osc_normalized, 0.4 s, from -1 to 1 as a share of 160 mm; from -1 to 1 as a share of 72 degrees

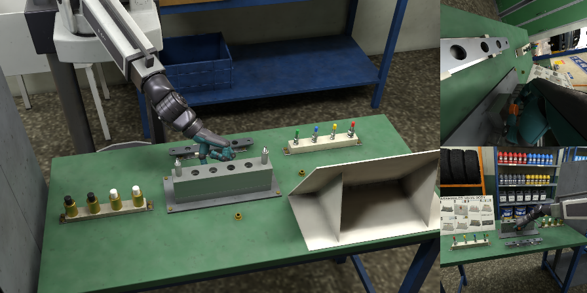R 599 313 48, 57 0 -82, -4 100 -2, 4, tips 17 30 104, 18 65 105, 7 33 70, -8 28 65, -17 31 56. Base. Camera 1531 130 1014, -72 14 -68, 21 98 -1

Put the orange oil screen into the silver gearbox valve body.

[0.000, 0.000, 0.000, 0.000, 0.000, 0.000, 0.72, 0.000, -0.028, 0.002, -0.007, 0.042, 0.002, 0.000, 0.012, 0.056, -0.001, 0.000, 0.037, -0.012, 0.000, 0.048, 0.000, 0.000, 0.000]
